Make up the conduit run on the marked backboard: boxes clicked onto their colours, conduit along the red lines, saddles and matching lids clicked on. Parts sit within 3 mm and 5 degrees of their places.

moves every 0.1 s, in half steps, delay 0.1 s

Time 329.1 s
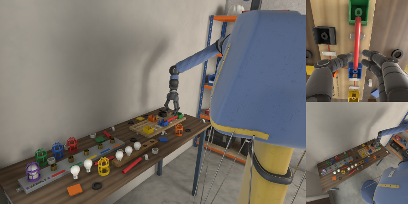C519 R546661656499600500576501435027t500475676i515524678m485524678e639518667

R438476386499496498500t500499500
R436486378e413538508
R436492378500498500500e404536506
R435494372500498500500
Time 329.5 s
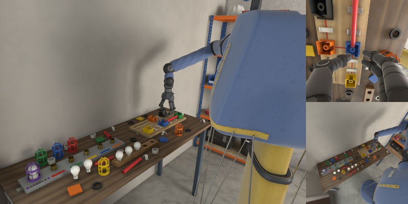C519 R534656635500600500578500437028t500474676i515525678m485524678e626525669

R435498372500496500500
R438498377500496500500
R439498376500496500500
R444498376e377540477
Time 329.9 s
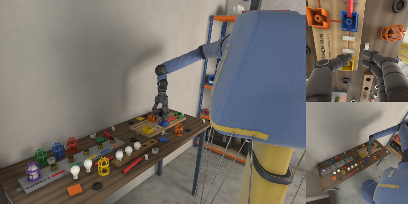C519 R520656609499600500579501439028t500474676i515525678m485524678e602534669

R446498375500496500500
R446496372
R449496373500496500500
R451496372e374536447
